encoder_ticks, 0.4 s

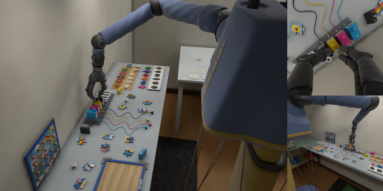R joints 88 49 -112 92 -59 -1 81, 801 -358 934, 10 10 -99, 62 77 14, 23, tips 0 -24 176, 15 22 178, -15 22 178. Torso joints 876. Base. Camera 265 1012 1842, 14 -84 -53, -99 -17 1
3048,2609,776,3090,1379,2032,2967,23,0,-24,176,15,22,178,-15,22,178,876,0,0,2048

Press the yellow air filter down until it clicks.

3044,2634,765,3113,1423,2031,2961,24,0,-24,177,15,22,178,-15,22,178,874,0,0,2049
